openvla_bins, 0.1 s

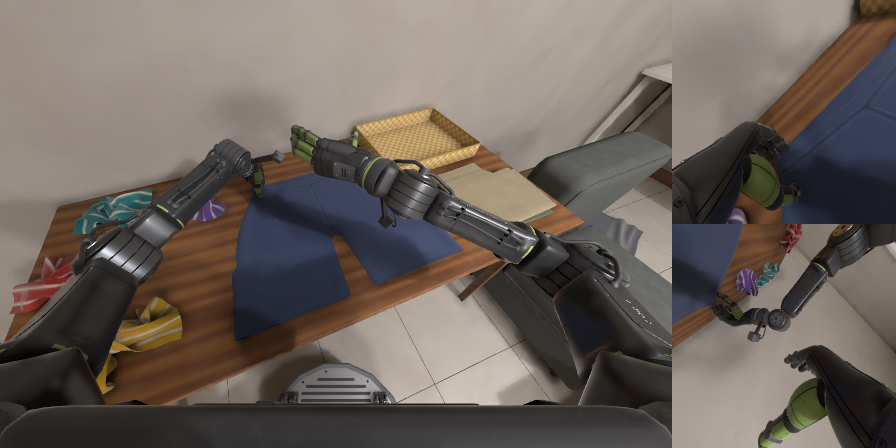R -19 -175 497, -17 -79 58, -98 16 -7, 96, tips 15 -12 123, 21 106 124, 4 106 125, -13 107 122, -28 104 102. L -243 -118 780, 1 62 79, 18 77 -61, 49, tips 15 -15 124, 21 -79 126, 4 -79 125, -12 -79 122, -27 -81 109. Base. Head 0 52. Camera 1350, 0 -61 -79

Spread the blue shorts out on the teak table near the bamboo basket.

125 144 136 92 123 136 255 128 128 128 128 128 128 128 128 128 128 128 128 128 128 128 128 128 128 128 128 128 130 128 128 128 128 128 128 128 128 128 128 128 128 128 128 128 128 128 128 128 128
